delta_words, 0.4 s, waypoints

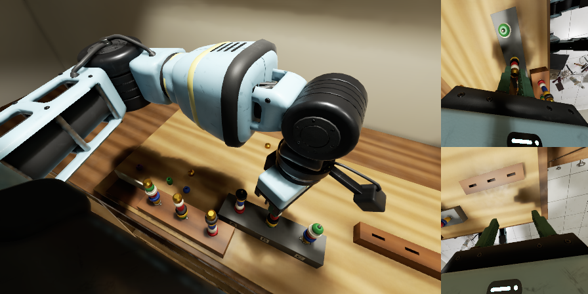R 401 307 13, -1 100 0, 89 0 -46, 70. L 110 333 159, 0 100 0, -80 0 -59, 16. Base. Camera 1268, 0 74 68, 100 0 0

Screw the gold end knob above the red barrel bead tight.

R right 0 L right 0 tipaway 1 cw 55 close 16 B500500500
